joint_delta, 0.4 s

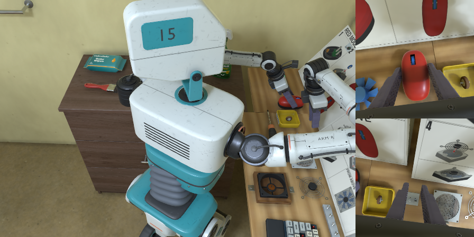R joints 127 61 -116 116 -86 94 -72, 429 -339 105, 14 -22 -97, -85 -53 0, 28. L joints 90 -10 -93 53 88 -53 7, 586 -215 33, 31 -48 -82, -84 -54 0, 59. Torso joints 317. Base. Camera -521 -368 969, 56 40 -72, 56 -83 -2

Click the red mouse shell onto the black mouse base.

R495500497498496494499500 L486496484490501518495490 T504
